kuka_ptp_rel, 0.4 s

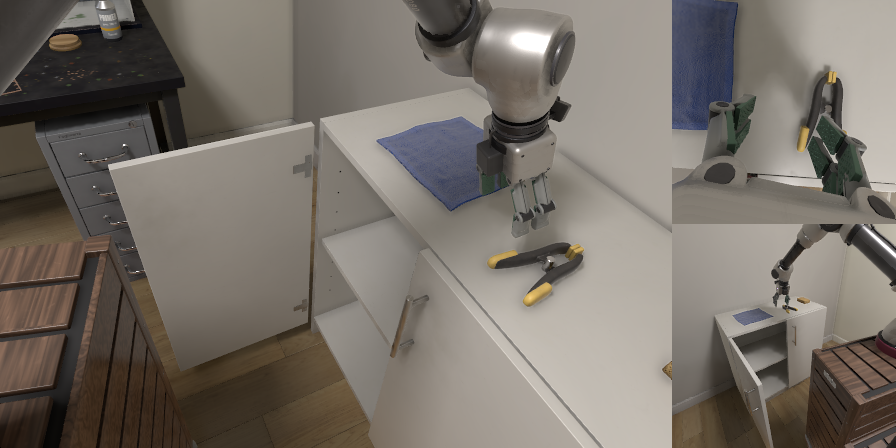R joints -30 46 84 -12 33 34, 941 209 883, 32 6 -95, 9 -100 -4, 79. Camera 559 -221 1303, 19 70 -69, 98 -21 6

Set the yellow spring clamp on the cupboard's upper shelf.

PTP_REL {A1 6.02, A2 3.37, A3 -5.65, A4 4.50, A5 -2.17, A6 -17.70}
